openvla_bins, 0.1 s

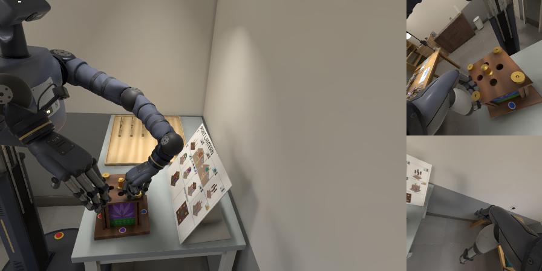R -253 115 548, -11 86 50, 96 23 -18, 96, tips 15 -12 123, 21 106 124, 4 106 125, -13 107 122, -28 104 102. L -224 196 908, -12 86 49, 92 -8 37, 19, tips 16 -29 124, 24 -63 125, 6 -62 125, -10 -43 56, -22 -42 51. Base. Camera 817, 11 -86 -50

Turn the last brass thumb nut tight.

128 128 128 128 128 128 255 128 128 128 128 128 128 128 128 128 128 128 128 128 128 128 128 128 127 132 95 109 60 128 130 128 128 127 128 128 126 128 128 128 128 128 128 128 128 128 128
